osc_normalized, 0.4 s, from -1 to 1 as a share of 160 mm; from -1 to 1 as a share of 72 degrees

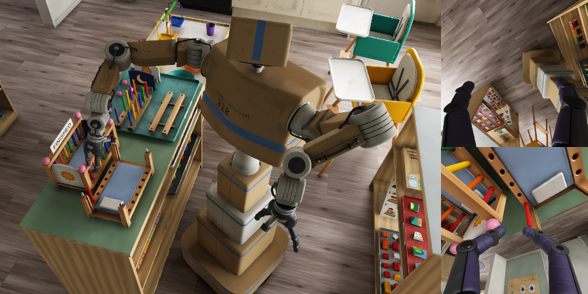R 522 -379 222, 34 -6 -94, 16 99 0, 26, tips 0 -22 146, 0 21 147. L 324 374 414, 0 0 -100, 0 -100 0, 126, tips 0 75 146, 0 -74 147. Base. Camera 861 604 1439, -49 -43 -76, -69 72 4

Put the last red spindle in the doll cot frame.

[-0.518, -0.336, -0.005, 0.002, 0.001, -0.224, 0.59, 0.000, 0.000, 0.000, 0.000, 0.000, 0.000, -0.002, -0.005, 0.002, 0.000, 0.000, 0.000, -1.00, 0.000, 0.000, 0.000, 0.000, 0.000, 0.000, 0.000, 0.000, 0.000]
